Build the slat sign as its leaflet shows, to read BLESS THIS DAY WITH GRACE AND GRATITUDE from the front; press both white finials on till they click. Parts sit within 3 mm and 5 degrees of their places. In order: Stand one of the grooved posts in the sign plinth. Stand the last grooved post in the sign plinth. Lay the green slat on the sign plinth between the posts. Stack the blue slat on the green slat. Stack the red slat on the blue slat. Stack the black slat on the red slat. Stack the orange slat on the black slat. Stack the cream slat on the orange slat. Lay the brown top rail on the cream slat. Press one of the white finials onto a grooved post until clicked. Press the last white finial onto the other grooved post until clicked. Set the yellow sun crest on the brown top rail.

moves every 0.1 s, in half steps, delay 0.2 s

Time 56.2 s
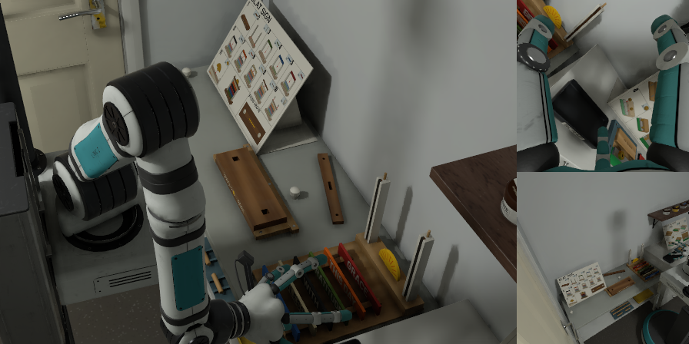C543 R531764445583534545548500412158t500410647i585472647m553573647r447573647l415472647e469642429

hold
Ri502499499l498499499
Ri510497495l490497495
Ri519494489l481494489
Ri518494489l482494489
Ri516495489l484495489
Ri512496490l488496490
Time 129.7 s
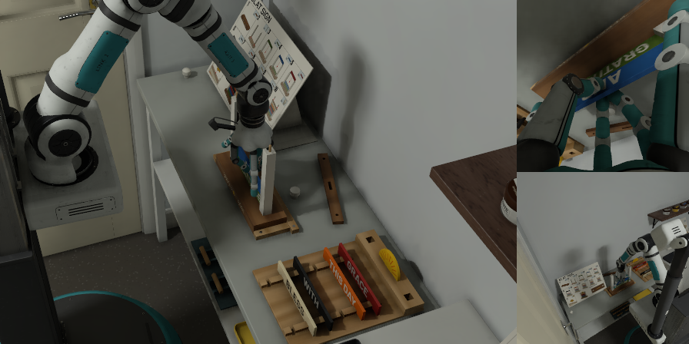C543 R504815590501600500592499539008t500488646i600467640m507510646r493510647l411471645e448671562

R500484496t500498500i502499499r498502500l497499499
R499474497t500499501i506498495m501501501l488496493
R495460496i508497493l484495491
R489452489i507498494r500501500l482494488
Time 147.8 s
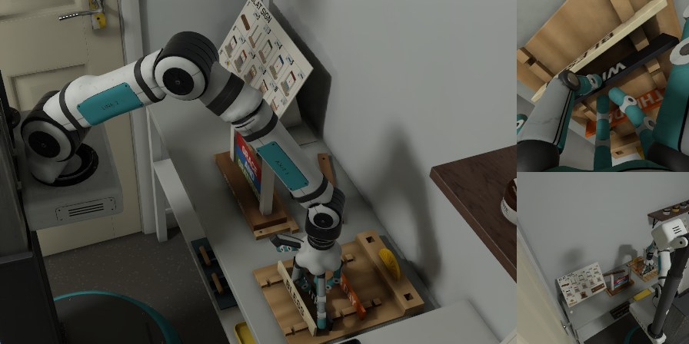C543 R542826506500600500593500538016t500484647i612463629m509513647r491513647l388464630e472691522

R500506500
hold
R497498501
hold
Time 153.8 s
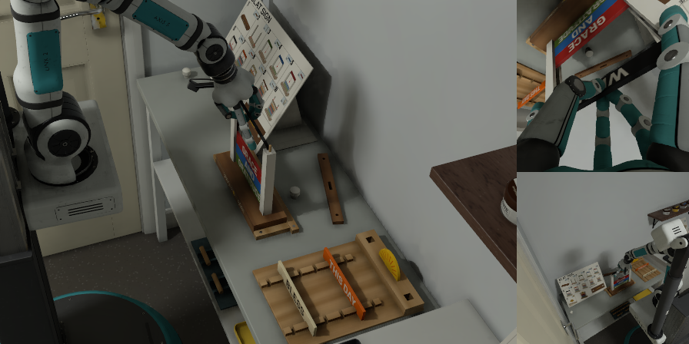C543 R502772589538591518584458533004t500491646i593470644m506508647r494508646l411471645e405655540

R502500501492500514500
R506500502489500524500
R507500503486500531500
R509502504487500534500
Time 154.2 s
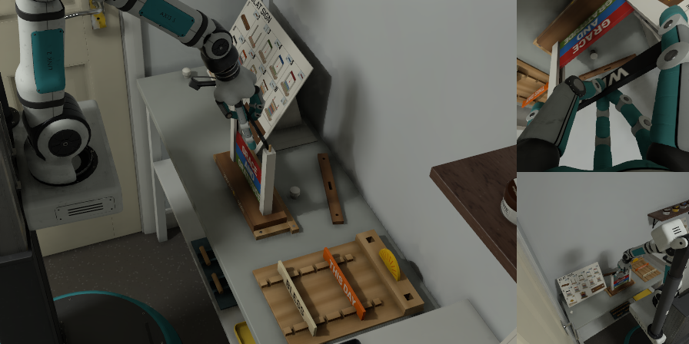C543 R502772589532594513587466535004t500491646i593470644m506508647r494508646l411471645e407655542

R511504504488500532500
R512508502489500528500
R508512501491500522500
R503508499496502511500m492487491r508488491
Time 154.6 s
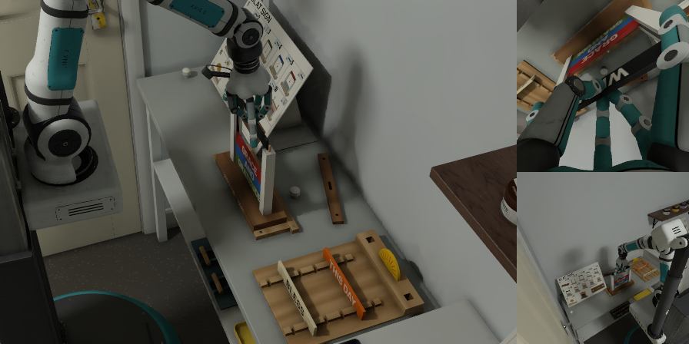C543 R504774590508600503592491537004t500491646i593470644m506508647r494508646l411471645e420657548

hold
R497498497500500500500
hold
hold
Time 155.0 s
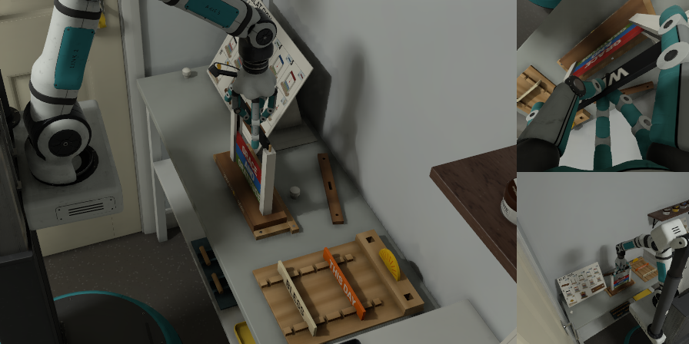C543 R504775590500600500593500537004t500491646i593470644m506508647r494508646l411471645e426659551

R501508498
R499518497
R499536497
R499552497
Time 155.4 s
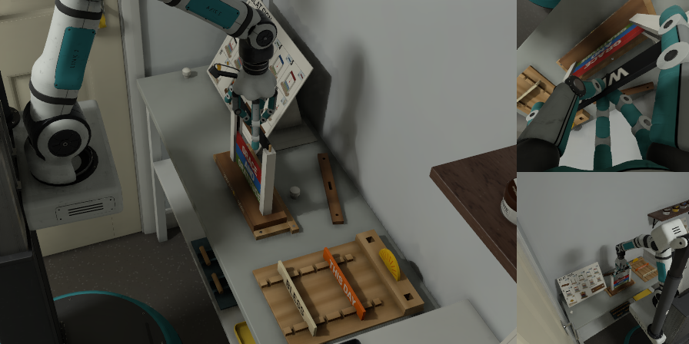C543 R504777591500600500593500537004t500491646i593470644m506508647r494508646l411471645e427659551

R499564497
R499564497
R498552495
R498538495
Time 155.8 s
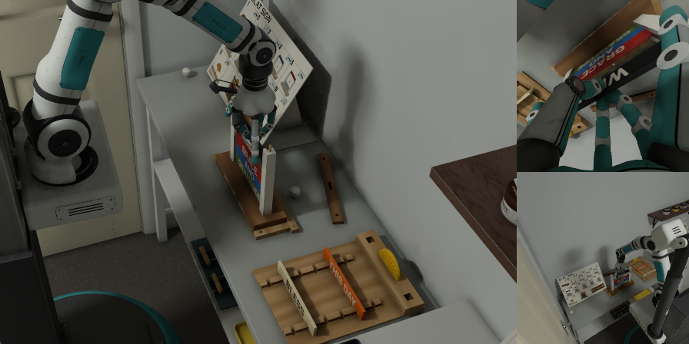C543 R504789591500600500593500537004t500491646i593470644m506508647r494508646l411471645e433662554

R497524497
R498516499
hold
hold
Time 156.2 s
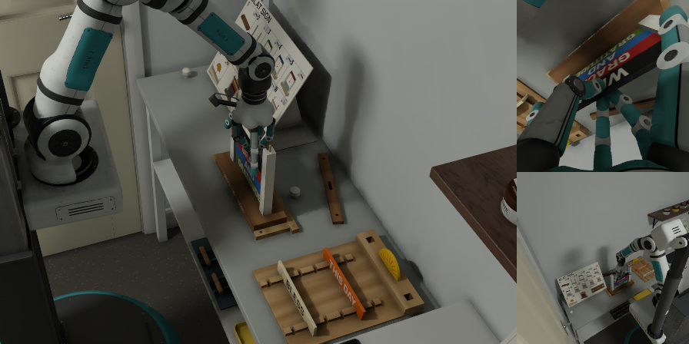C543 R504797590500600500593500537004t500491646i593470644m506508647r494508646l411471645e438664557

hold
Rt500512493m493490494r506491494
R498500499t500504498m498497498r502497498
Rt500499500m500501500r500501500
hold
Rt500499500m501501500r500501500
R499500497r500500499
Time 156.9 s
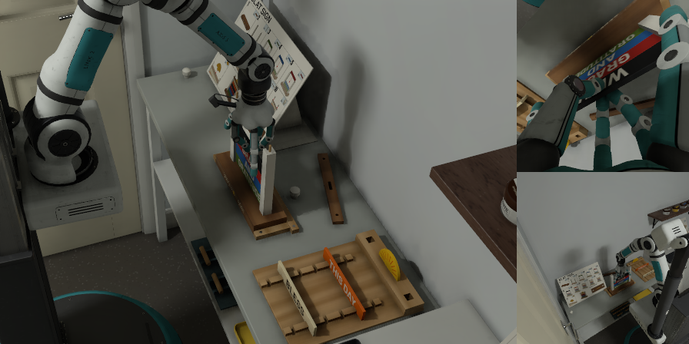C543 R504798591500600500593500537007t500489647i593470644m507509647r493509647l411471645e438665557

R500496496t500497499m502502499r499502499
R500492496t500496499m502502499r498502499
R499484497
R499474497i509497494m501502500l489497494
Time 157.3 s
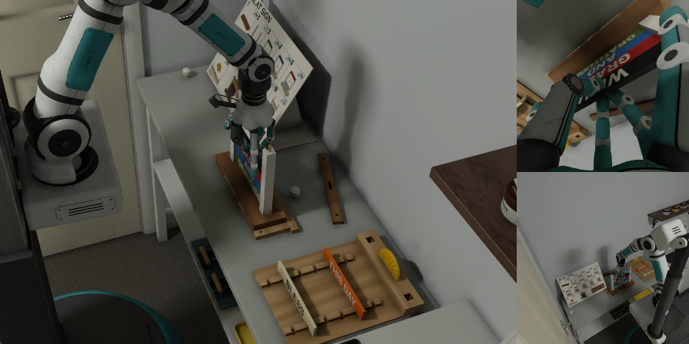C543 R504798590500600500593500537010t500487647i593470644m508510647r492511646l411471645e438665557

R496460494i512496492r499501501l485495491
R489450489501500496500i512496492l482494488
R470462472505500487500i512496491l487496491
R452478452508500479500i509497493l490497492
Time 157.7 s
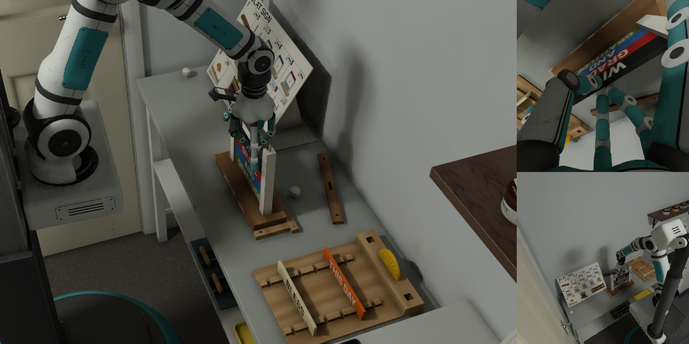C543 R504791590501600500593499537015t500484646i601467639m509512646r491512646l400467640e435663555

R443488429509500476500
R448492412508500473500i503499497l497499497
R472496399504500478500i503499497
R499500395499500487500l499500499
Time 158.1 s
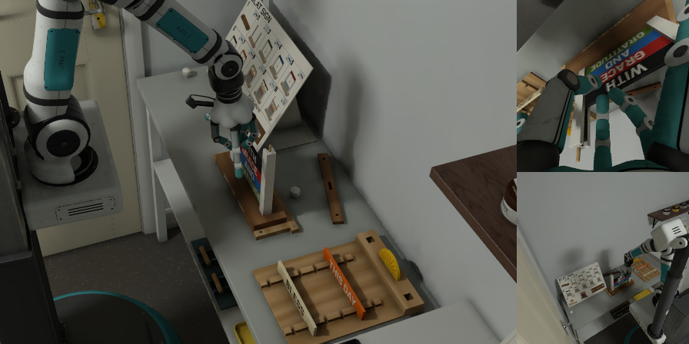C543 R494787578517598506591482536016t500484646i610464631m509513646r490513647l389464631e418656546

R524506398494500493500
R543512403492502499500l499500499
R558518411491502501500
R567524419492500503500
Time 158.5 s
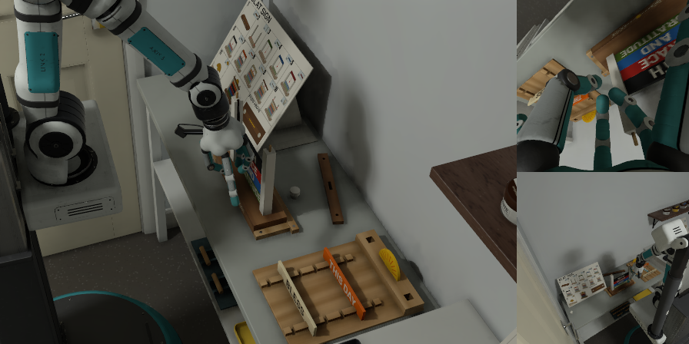C543 R495787556526596506589473537016t500484646i611464631m509513646r491513647l388464630e407655540

R576530429495500507500
R583534435496502509500
R587540445496500511500
R589542452498500512500
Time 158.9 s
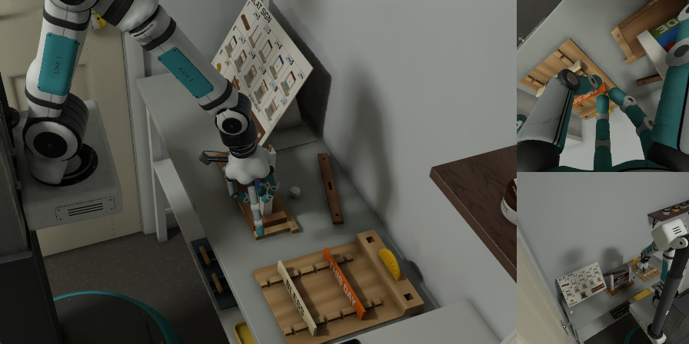C543 R510793539523597502590478538016t500484646i611464630m509513646r491513647l387464629e423657539

R589542457498500510500
R589542457498500510500
R587542456498500510500
R588542454498500510500
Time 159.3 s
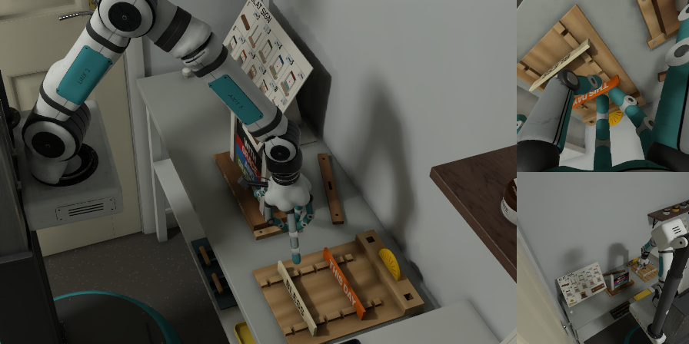C543 R530802528513599501592487538016t500484646i611464630m509513646r491513647l387463629e447667535

R587540456498500510500
R585540457498500510500
R572544463499500508500
R556544472500500506500
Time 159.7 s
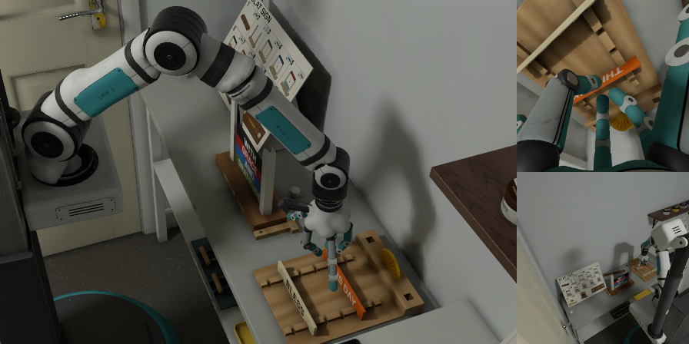C543 R550812518504600500592496538016t500484646i611464630m509513646r491513647l387463629e466683530

R532538484
R510528495
R500514500
hold
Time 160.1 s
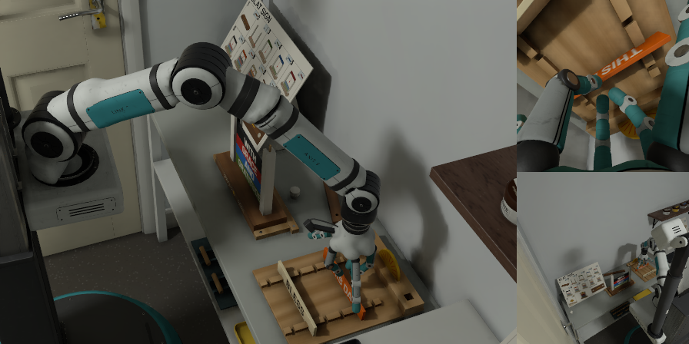C543 R560822513499600500592501538016t500484646i611464630m509513646r491513647l387463629e478699526

hold
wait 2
R497498501
R497496503
hold
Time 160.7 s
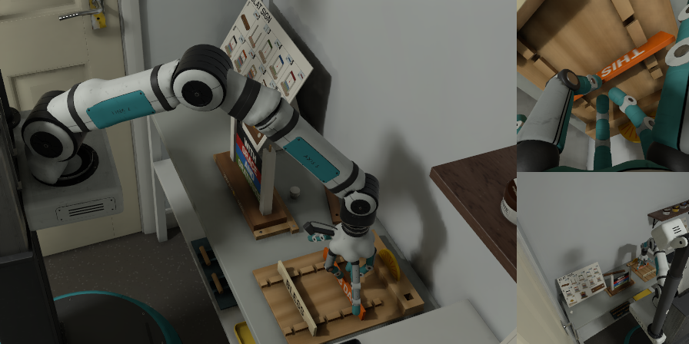C543 R560823513500600500592500538016t500484646i611464630m509513646r491513647l387463629e478700526

hold
hold
R498504499
R498512499500502500500
R498520499
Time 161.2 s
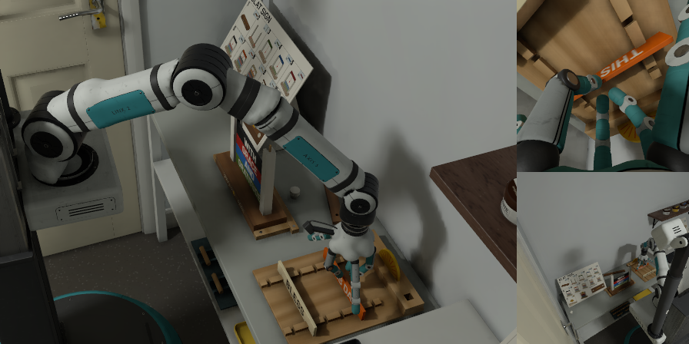C543 R560823513500600500592500538016t500484646i611464630m509513646r491513647l387463629e478700526

R498526499
R498522499
R500514500
R498506499
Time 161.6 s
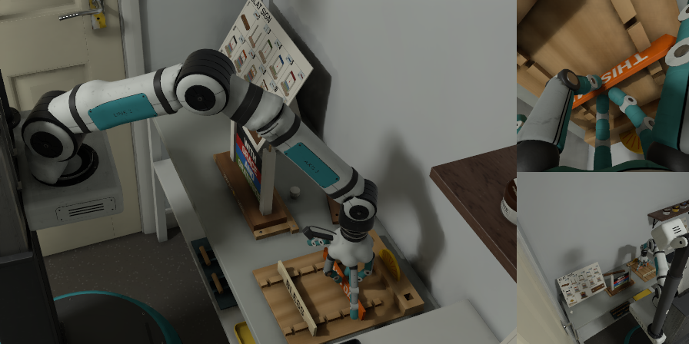C543 R560828513500600500593500537016t500484646i611464630m509513646r491513647l387463629e480703526

hold
hold
hold
R497498501t500501500i501500499m499499500r501499500
Rt500504500m497497500r503496500
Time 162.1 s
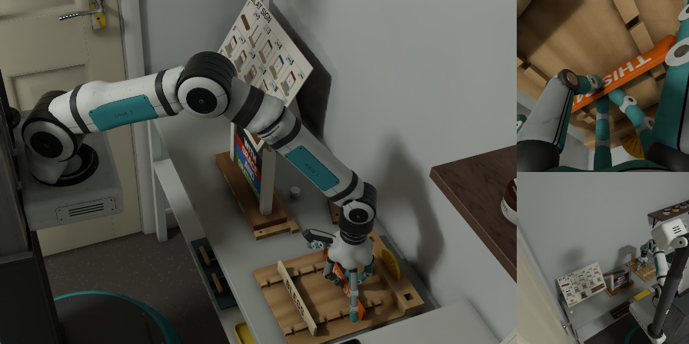C543 R560829513500600500593500537016t500484646i611464630m509513646r491513647l387463629e480704526

R499498502
Rt500504500m497496500r503496499
R497498501t500504500m497496500r504495499
R497496501t500501501m497496500r501499500
R498484499t500499500
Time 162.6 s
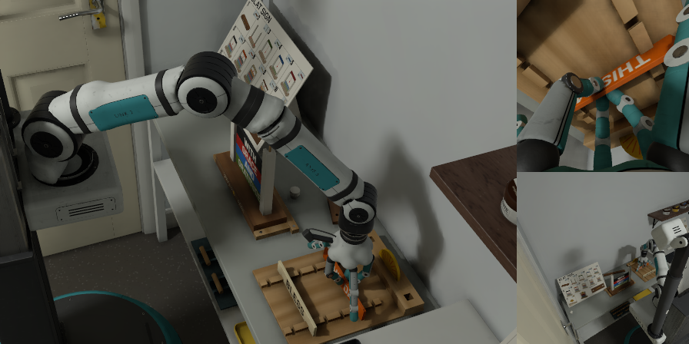C543 R560829513500600500593500537008t500488646i610464632m507510647r493509647l387463629e480704526

R499470497t500506496m496495496r504495496l502500502
R496450499t500513492i499500501m493491493r508491493l505501504
R493434502501500498500t500517489i495501504m491488490r510488490l506502505
R472436511502500494500i493502506l506502505
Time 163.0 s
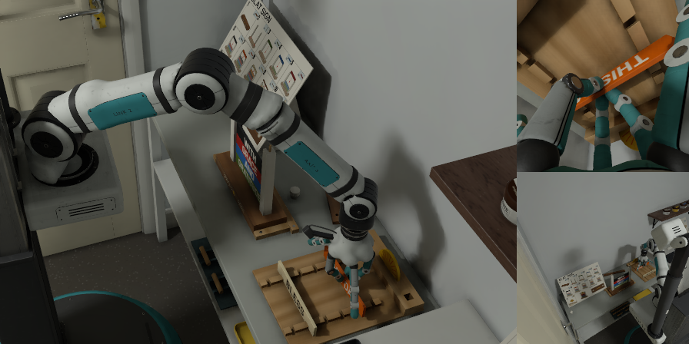C543 R560825513500600500593500537006t500488647i610464632m506508647r493508647l388463629e479702526

R447450521502500490500t500515491i493502506l506502505
R425454529504500484500i494502505l506502505
R412454535505498481500l506502504
R407454535505498481500l506502504
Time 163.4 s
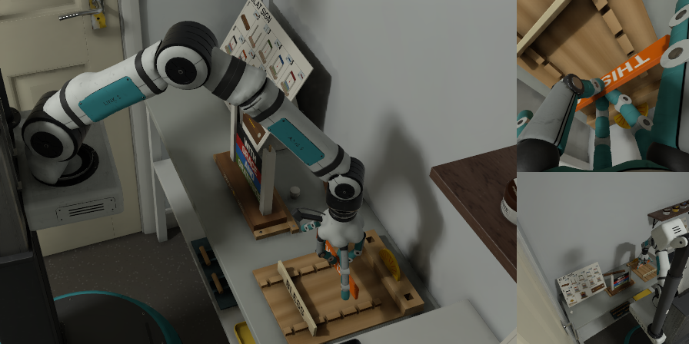C543 R552813517506600501593494537004t500490646i604466637m506507646r494508646l395466636e471689528

R407454537505500481500l506502504
R407456537505500481500l507502504
R407456537505500481500l507502504
R413454544505500482500l506502504
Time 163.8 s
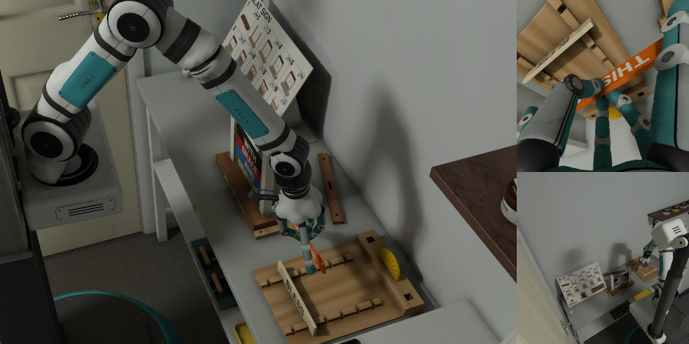C543 R533802525522597505590477537004t500490646i600467640m506507646r494508646l402468640e451670531

R420450553506498485500l506502503
R429450563506498489500
R438450568505500491500m491489491l501501500
R451450578507500494500l501500500
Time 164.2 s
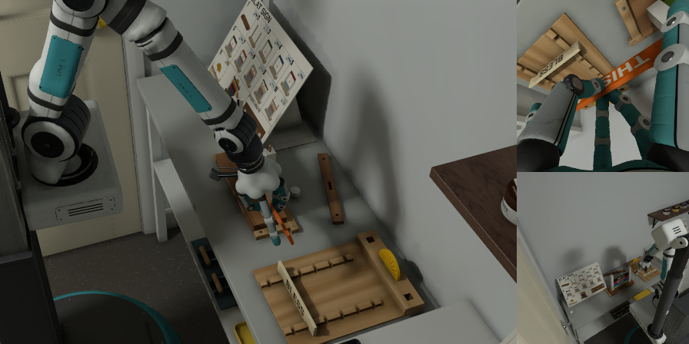C543 R514792536535593508586464537004t500490646i599467640m506507646r494508646l409470645e428659536

R462448584507498498500
R471450587506498500500
R476450591506500500500
R478450592507500503500
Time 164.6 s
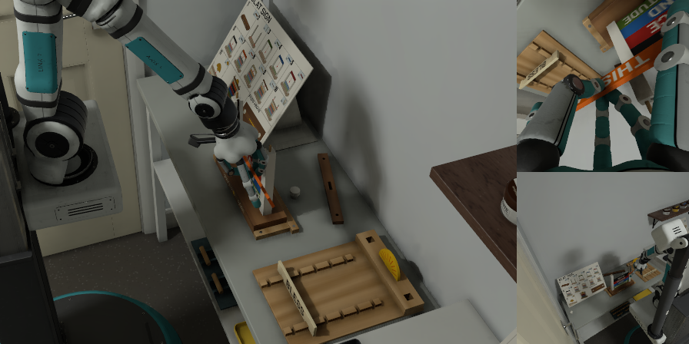C543 R504781554539591512584459535004t500490646i599467640m506507646r494508646l411471645e407655539

R478450590507498503500
R481452589506498502500
R482456585506498502500
R491472569506500502500
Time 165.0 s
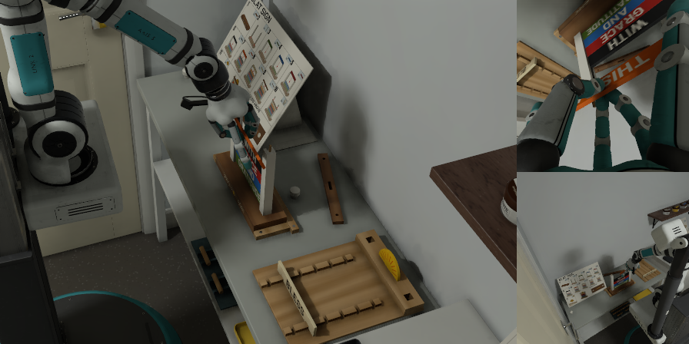C543 R499770574539591516584458534004t500490646i599467640m506507646r494508646l411471645e397655537

R500490551506500502500m492490492r510489491
R508510531
R512518513
R507512503
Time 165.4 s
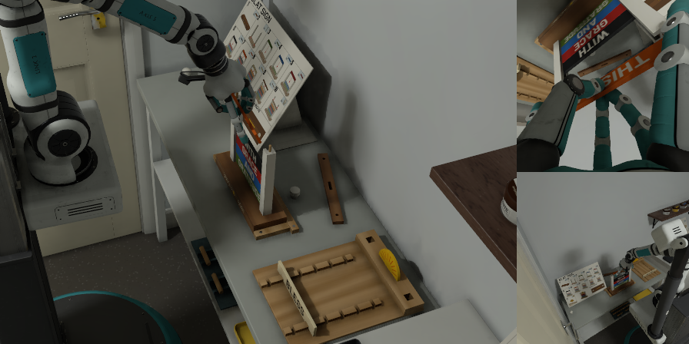C543 R497766588538591518585458533004t500490646i599467640m506508646r494508646l411471645e397655536

R503502499
hold
hold
hold
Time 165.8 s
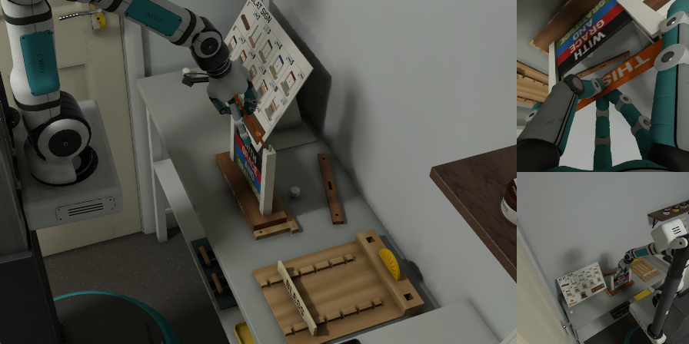C543 R499768589538591519585458533004t500490646i599467640m506508646r494508646l411471645e400655538

hold
R501500496
hold
hold
R500498496
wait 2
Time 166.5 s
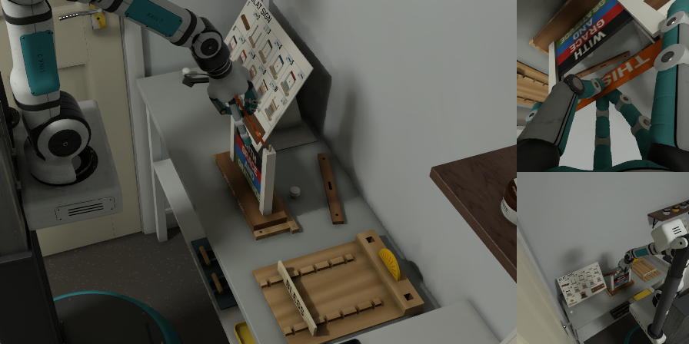C543 R499769589538591519585458533004t500490646i599467640m506508646r494508646l411471645e401655538

R506504500503500499500
R515508501505498498500
R513508499
R509506499
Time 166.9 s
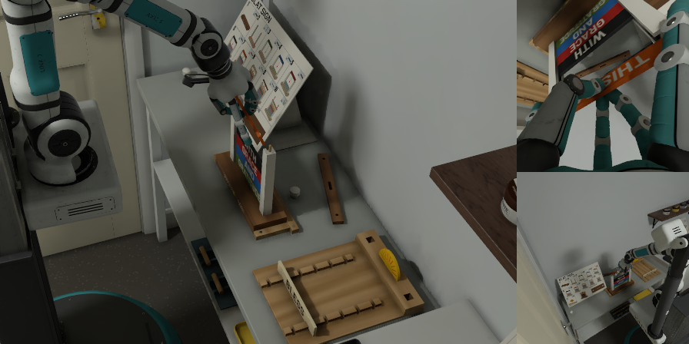C543 R500769589538590520584457532004t500490646i599467640m506508646r494508646l411471645e401655538

R503506499
R501506498
R502504494
R501502492
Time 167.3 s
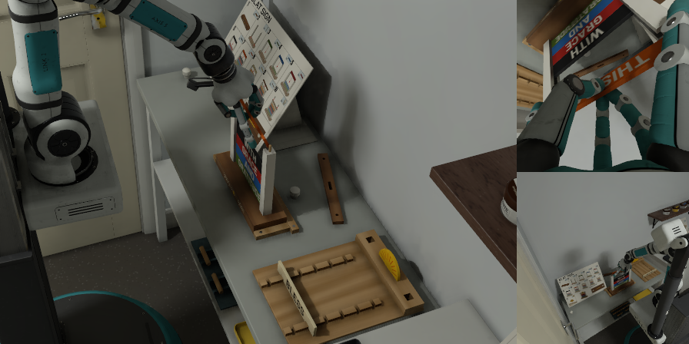C543 R502771590538590521584457533004t500490646i599467640m506508646r494508646l411471645e404655540

R500502496498500499500
R498502499494500500500t501515490m491491492
R500502500492500505500
R503502499492500514500
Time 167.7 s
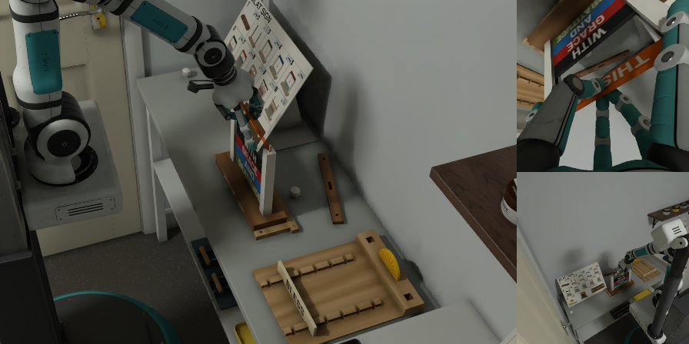C543 R502772589539590521584457533004t500490646i599467640m506508646r494508646l411471645e404655540

R506500500490502522500
R509500504487502529500
R511502506487500534500t501515491m491491493r511488490
R511504504487500534500
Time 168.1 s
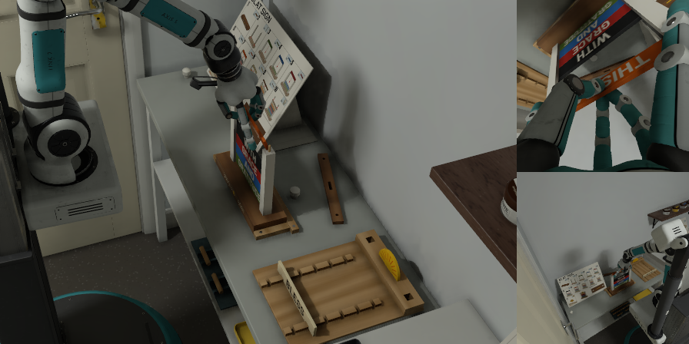C543 R502773589530595514588467535004t500490646i599467640m506508646r494508646l411471645e409655543

R510508502489500528500
R508512501491500522500
R504508500495500513500
hold
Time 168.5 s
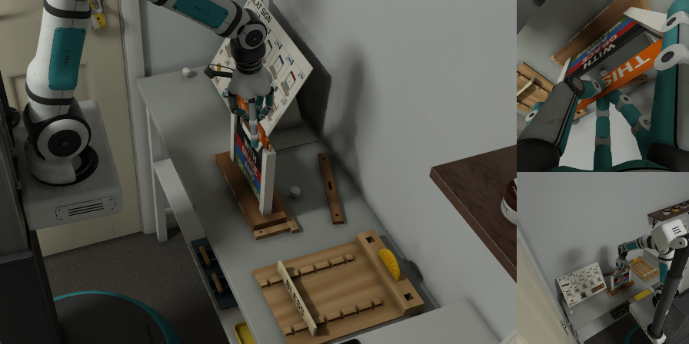C543 R504774590506600505593493537004t500491646i599467640m506508647r494508646l411471645e423658549

hold
hold
hold
R499508497
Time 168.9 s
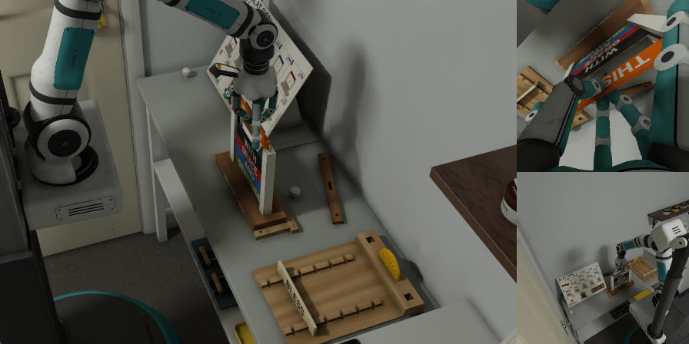C543 R505775590500600502593499537004t500491646i599467640m506508647r494508646l411471645e427659551

R499518497
R499534497
R499546497
R499544497
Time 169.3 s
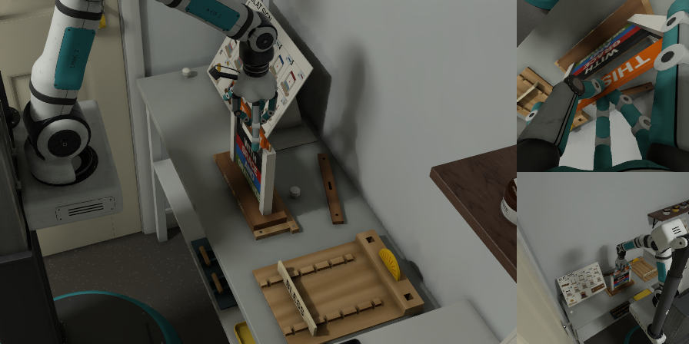C543 R505778590500600502593499537004t500491646i599467640m506508647r494508646l411471645e428659551

R499536497t501514491
R497524497t501514491
R497516497t501515491
Rt501515491
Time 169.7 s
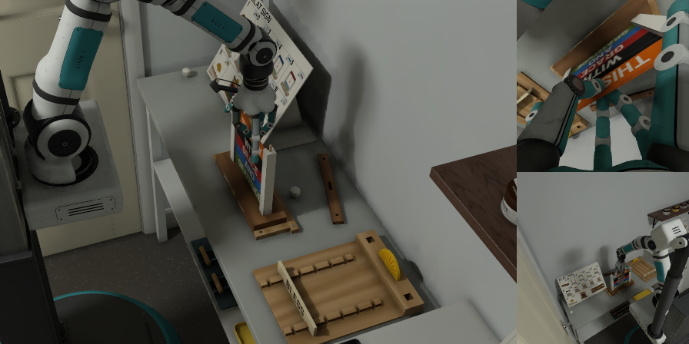C543 R505787590500600502593499537004t500491646i599467640m506508647r494508646l411471645e433662554

Rt501514491
Rt501514491r510487490
Rt501514491
Rt501511493i500501500m493493495r508490493
R498502499t500504498i501500500m498498499r503497498
Rt500499500m500501500r500501500
R498502499i501499499
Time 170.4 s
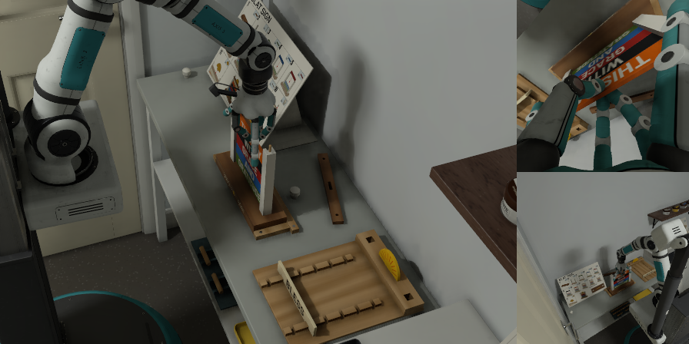C543 R505789590500600502593499537004t500491646i599468640m506508647r494508646l411471645e434662554

Rm500500499r500500499
Rt500499499m500500499r500500499
Rt500497499i499500501m502502499r499502499
R500496496t500496500r499502500
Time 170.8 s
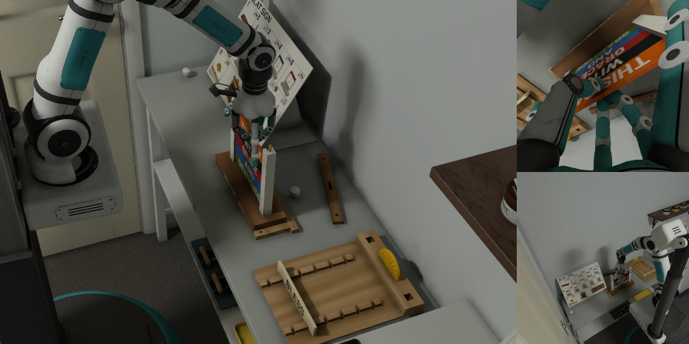C543 R504790591500600502593499537008t500489646i599467640m507510647r493510647l411471645e434662554

R500492496t500497500i500500501r499502500
R500484496i506498495m501502500l489497494
R497474497i506498495r499501500l484495491
R496462494501500498500t500500501i511497491
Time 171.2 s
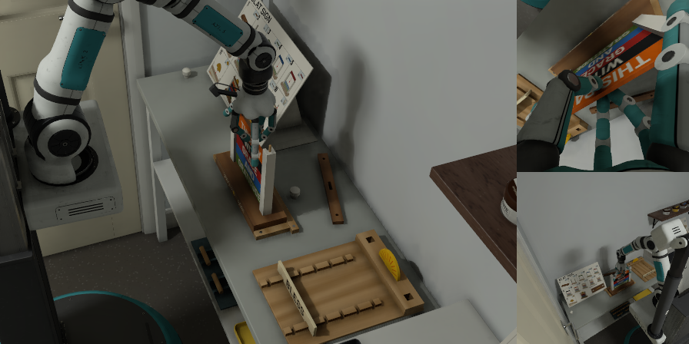C543 R505789590500600502593499537013t500485646i599467641m509511646r492511646l411471645e433662554

R494454489501500496500i511497491l488496491
R479472471503500493500t500500501i509498493l490497492
R465496450502500488500i505498496
R454514429505500482500i504499497l494498495
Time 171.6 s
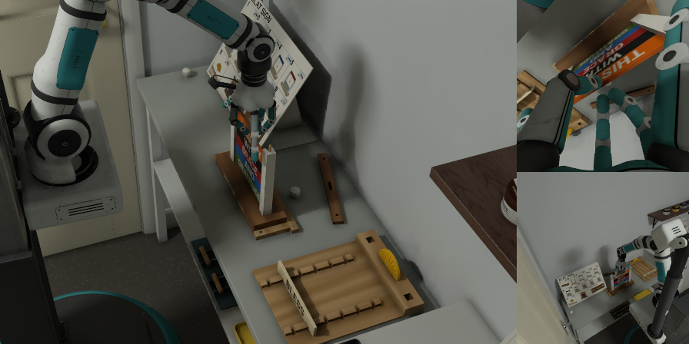C543 R504782589502600503593497537015t500485646i604466637m509513646r491512646l396466636e428660551

R452522413505500481500i504499496
R462526404505500482500i504499496
R480532400502500488500
R503536403500500494500i502499498
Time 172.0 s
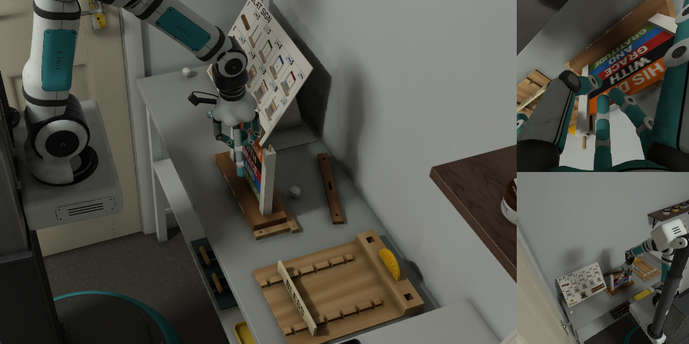C543 R495784575514599506592485537015t500485647i609465633m509513646r491512646l388463630e414656544

R525538407
R542540411497500503500
R554540414495500507500i504499496
R559540418495500509500
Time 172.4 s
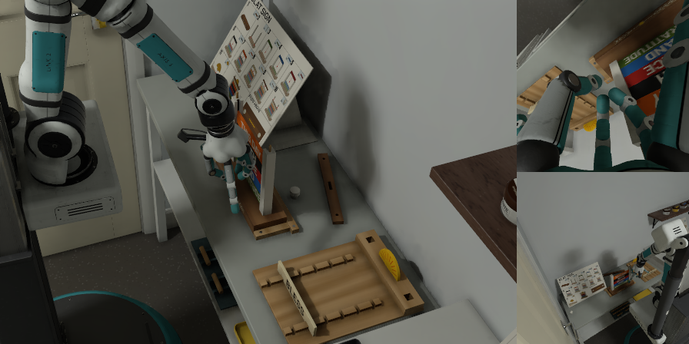C543 R495791554520598508591479537015t500485647i609465633m509513646r491512646l387463629e414656540

R561538418495500509500
R560538420496500509500
R560538420496500511500
R560538420495500509500
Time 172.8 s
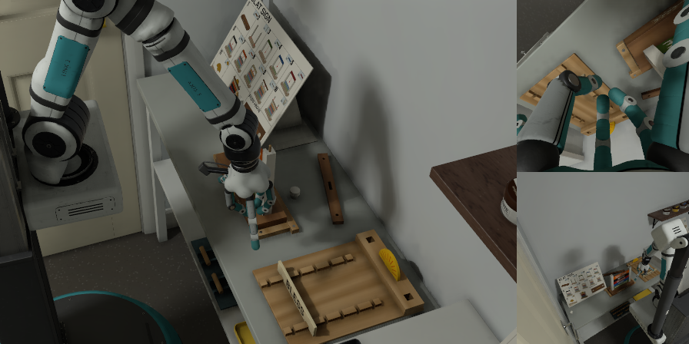C543 R507800536514599505592485537015t500485647i609465632m509513646r491512646l387463629e433660537

R558538420495500509500
R558538420495500509500
R555540423495500507500
R546542434495500507500
